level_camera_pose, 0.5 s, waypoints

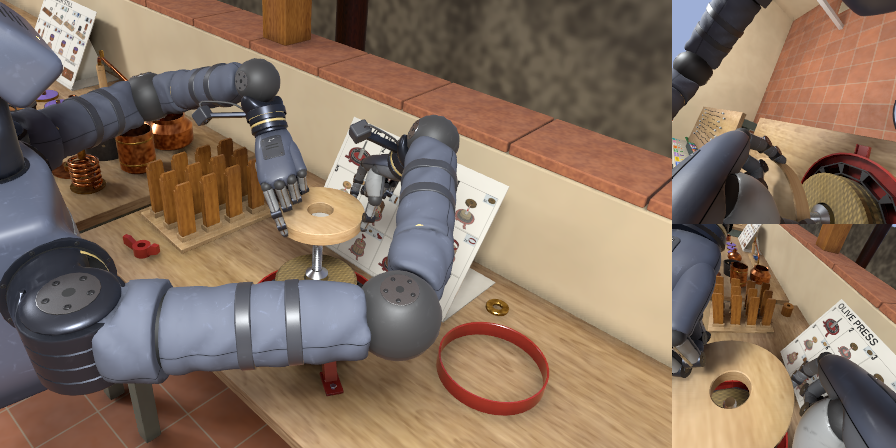R 59 547 859, -33 94 -6, -16 0 99, 45, tips 9 8 124, 12 92 125, 6 45 63, -10 42 56, -22 42 51. L -65 547 837, 23 97 4, -16 0 99, 45, tips 22 -7 125, 18 -88 126, 6 -45 62, -10 -42 56, -22 -42 51. Base. Camera 833, 2 56 83, 100 -4 0
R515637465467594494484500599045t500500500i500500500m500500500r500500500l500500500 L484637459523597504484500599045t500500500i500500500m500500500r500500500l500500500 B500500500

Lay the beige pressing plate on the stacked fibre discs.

R513639465466594494483500598031t507508500i504487501l501499501 L484638461523597505483499598029t493492500i498513500r500501501
